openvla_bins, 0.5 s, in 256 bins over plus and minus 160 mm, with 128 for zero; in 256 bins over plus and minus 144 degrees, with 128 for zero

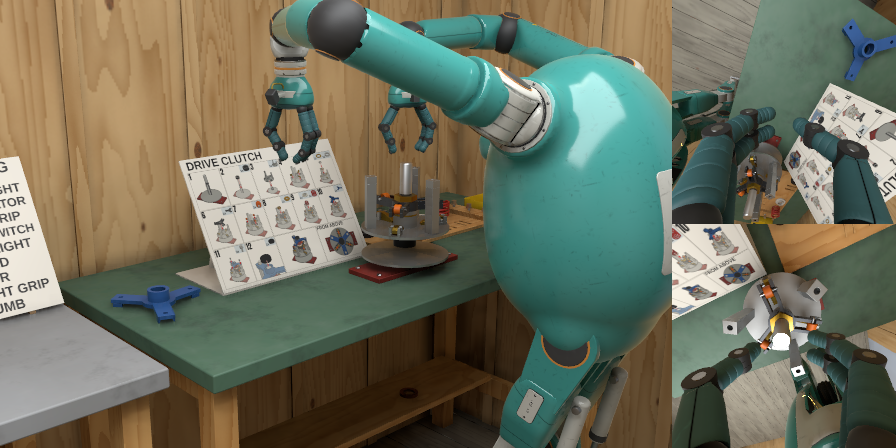R 158 -174 1870, 1 96 27, 93 -11 36, 51, tips 0 -35 145, 12 34 146, -12 33 146. L -84 -133 1596, 0 96 27, -88 -12 45, 19, tips 0 19 145, 12 -17 147, -12 -17 147. Base. Camera 604, -1 -96 -26

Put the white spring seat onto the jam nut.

146 140 220 128 142 132 102 128 128 129 128 128 129 128 128 129 128 128 128 128 128 128 38 128 128 128 128 128 128 128 128 128 128 128 128
